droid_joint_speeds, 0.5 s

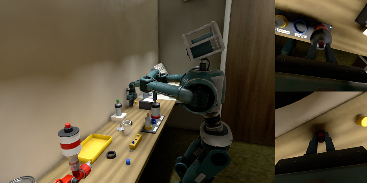R joints 83 29 -104 33 98 -68 19, 650 -373 16, 14 -4 -99, -26 -97 0, 21. L joints 96 -15 -87 74 -85 93 -90, 363 -172 169, 1 0 -100, 0 -100 0, 25. Torso joints 396. Base. Camera 66 1090 606, 32 -91 -28, -95 -32 -5

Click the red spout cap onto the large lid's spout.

[0.06, 0.04, 0.01, 0.09, -0.02, -0.05, 0.04, 0.91, 0.05, 0.03, 0.05, 0.02, 0.04, 0.05, 0.01, 0.78, 0.000, 0.000, 0.000, 0.000]
